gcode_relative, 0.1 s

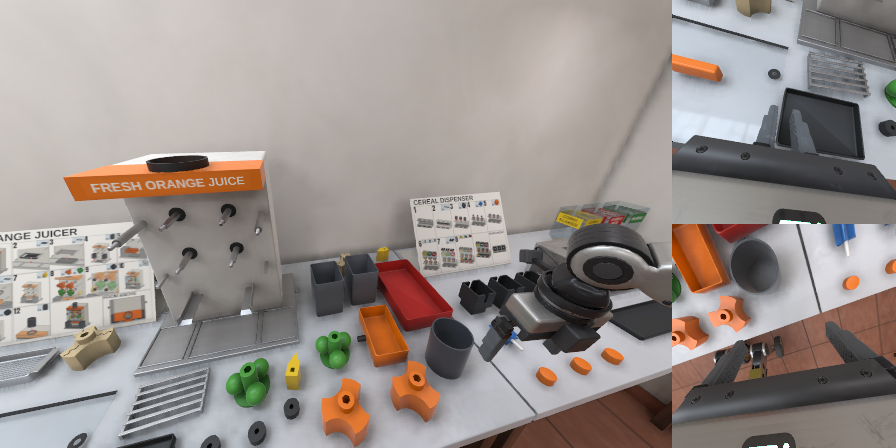R 355 -340 195, 16 0 -99, 1 -100 0, 110. L 277 405 58, 76 11 -64, 14 -99 0, 18. Base. Camera 132 -9 543, 90 -8 -42, -9 -100 0

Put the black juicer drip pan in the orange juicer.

T2 G91 G1 X0.4 Y-0.2 Z-1.0
